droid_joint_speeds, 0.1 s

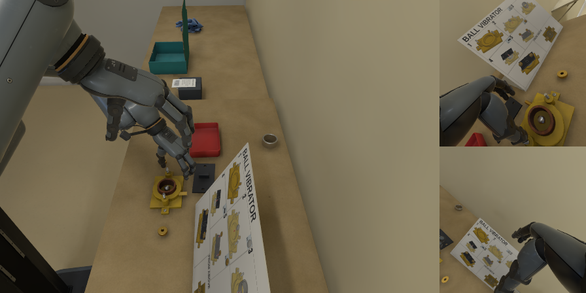R joints 75 73 -30 112 -101 101 -129, 483 -148 474, 0 0 -100, 100 0 0, 96, tips 17 -13 122, 29 106 123, 6 107 125, -18 107 121. L joints 20 59 -48 127 33 -55 33, 489 123 95, 0 -1 -100, -83 56 -1, 76, tips 17 -1 124, 28 -93 125, 6 -93 124, -13 -40 66. Torso joints 753. Base. Camera 553 -529 778, 9 73 -68, 99 -12 -1

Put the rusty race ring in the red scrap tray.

[0.00, -0.01, -0.01, 0.00, -0.01, 0.00, 0.00, 0.00, 0.000, 0.000, 0.000, 0.000, 0.000, 0.000, 0.000, 0.000, 0.000, 0.000, 0.000, 0.000, -0.33, -0.41, -0.09, 0.22, -1.06, -0.83, 1.13, 0.21, 0.000, 0.000, 0.000, 0.000, 0.000, 0.000, 0.000, 0.000, 0.000, 0.000, 0.000, 0.000, 0.001, 0.000, 0.000, 0.00]
